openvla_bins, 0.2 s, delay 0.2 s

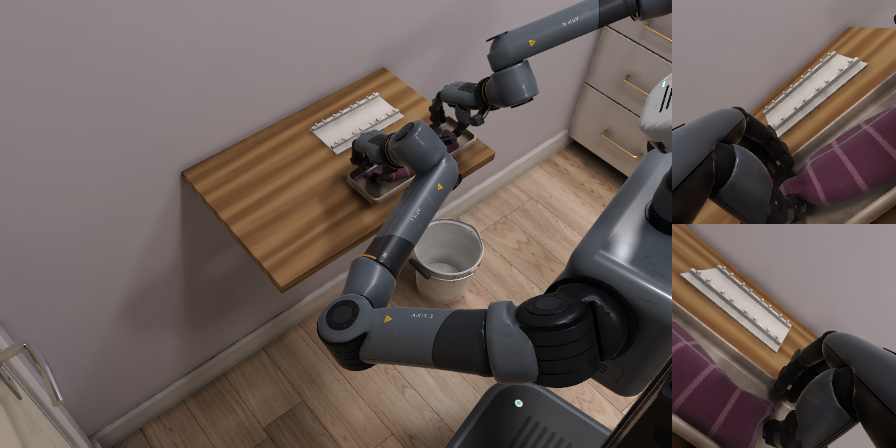R 238 -209 1453, -7 55 83, -65 -66 38, 28, tips 17 24 123, 26 69 124, 6 69 125, -13 40 67. L 78 -108 1376, -7 55 83, 58 70 -41, 28, tips 17 -24 124, 26 -69 125, 6 -69 124, -13 -40 67. Base. Camera 1887, -1 -63 -78

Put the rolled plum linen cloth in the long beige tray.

132 121 117 128 128 128 75 128 128 128 128 128 128 128 128 128 128 128 128 127 123 114 128 128 128 74 128 128 128 128 128 128 128 128 128 128 128 128 128 128 128
